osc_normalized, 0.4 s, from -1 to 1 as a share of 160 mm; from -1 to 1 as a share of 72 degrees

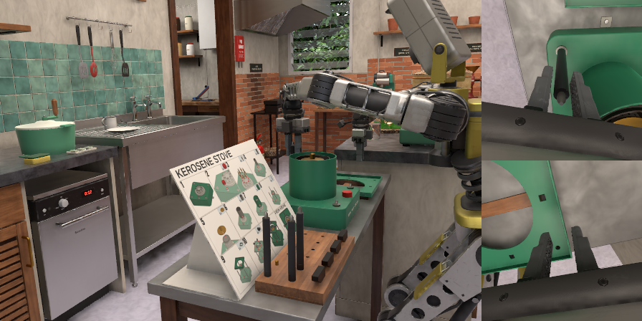R 342 -349 868, 0 0 -100, -1 -100 0, 26. L 514 -31 938, 0 0 -100, -97 25 0, 24. Base. Camera 35 1324 1207, 44 -87 -20, -90 -44 -4

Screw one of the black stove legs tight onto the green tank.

[0.000, 0.000, 0.000, 0.000, 0.000, 0.000, 0.53, 0.000, -0.001, 0.002, 0.001, 0.001, 0.180, 0.95, 0.000, 0.000, 0.000]
